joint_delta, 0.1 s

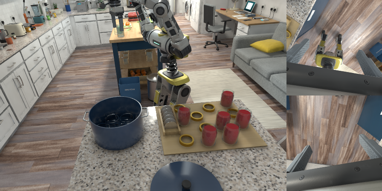R joints 1 145 35 84 -31 115 -153, 292 -279 1401, 0 0 -100, 0 100 0, 110. L joints 156 -4 -138 50 -14 109 -144, 403 34 1386, 0 0 -100, 0 -100 0, 110. Torso joints 467. Base. Camera 829 1229 1664, -36 -77 -53, -89 46 -7

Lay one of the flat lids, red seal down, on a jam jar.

B560500502
